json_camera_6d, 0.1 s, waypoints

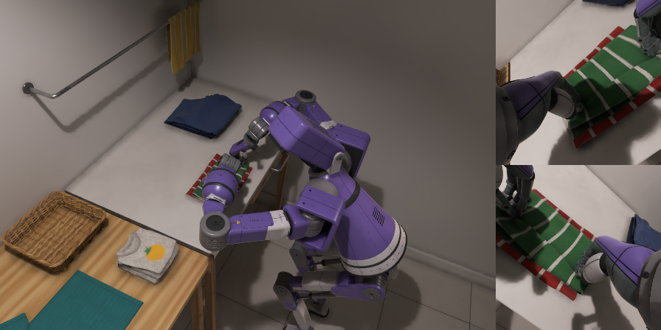R -30 4 1718, 14 78 61, -95 -8 32, 0, tips 15 54 119, 19 58 126, 4 50 123, -12 50 122. L -122 116 1593, 13 77 62, 83 25 -50, 0, tips 17 -51 120, 19 -62 127, 4 -54 125, -13 -51 122. Base. Camera 2032, 5 -72 -69
{"right": {"position": [-0.030, 0.004, 1.718], "rotation": [-0.297, 0.622, -0.724, -0.945, -0.083, 0.316], "gripper": 0.000, "thumb": [0.015, 0.054, 0.119], "index": [0.019, 0.058, 0.126], "middle": [0.004, 0.050, 0.123], "ring": [-0.012, 0.050, 0.122]}, "left": {"position": [-0.122, 0.116, 1.593], "rotation": [0.541, -0.581, 0.608, 0.830, 0.255, -0.496], "gripper": 0.000, "thumb": [0.017, -0.051, 0.120], "index": [0.019, -0.062, 0.127], "middle": [0.004, -0.054, 0.125], "ring": [-0.013, -0.051, 0.122]}, "base": [0.000, 0.000, 0.000]}

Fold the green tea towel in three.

{"right": {"position": [-0.031, 0.003, 1.718], "rotation": [-0.295, 0.626, -0.722, -0.947, -0.088, 0.310], "gripper": 0.000, "thumb": [0.019, 0.071, 0.108], "index": [0.020, 0.035, 0.115], "middle": [0.005, 0.045, 0.120], "ring": [-0.012, 0.050, 0.122]}, "left": {"position": [-0.122, 0.115, 1.592], "rotation": [0.547, -0.575, 0.608, 0.826, 0.255, -0.502], "gripper": 0.000, "thumb": [0.020, -0.072, 0.107], "index": [0.019, -0.037, 0.116], "middle": [0.005, -0.045, 0.120], "ring": [-0.013, -0.051, 0.122]}, "base": [0.000, 0.000, 0.000]}
